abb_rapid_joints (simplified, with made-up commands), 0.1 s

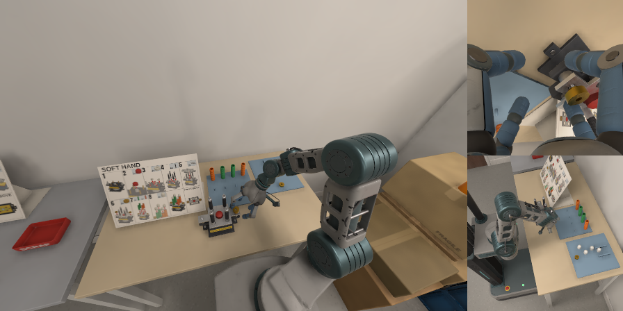R joints 68 -77 12 132 -30 28 -67, 391 43 90, -1 44 -90, -4 89 44, 75, tips 0 -45 157, 44 0 157, 0 50 158, -44 0 157. Torso joints 588. Base. Camera 23 150 747, 73 -13 -67, -17 -99 0
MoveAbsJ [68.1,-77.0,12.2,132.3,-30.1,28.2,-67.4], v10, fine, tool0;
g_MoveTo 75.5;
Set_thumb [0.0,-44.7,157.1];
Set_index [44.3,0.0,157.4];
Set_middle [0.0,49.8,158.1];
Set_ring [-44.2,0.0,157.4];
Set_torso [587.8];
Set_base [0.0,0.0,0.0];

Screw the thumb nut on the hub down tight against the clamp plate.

MoveAbsJ [71.2,-75.2,11.6,133.2,-30.7,30.0,-71.3], v150, fine, tool0;
g_MoveTo 69.0;
Set_thumb [0.0,-45.2,157.0];
Set_index [45.1,0.0,157.3];
Set_middle [0.0,42.7,157.1];
Set_ring [-45.0,0.0,157.2];
Set_base [0.0,0.1,0.0];
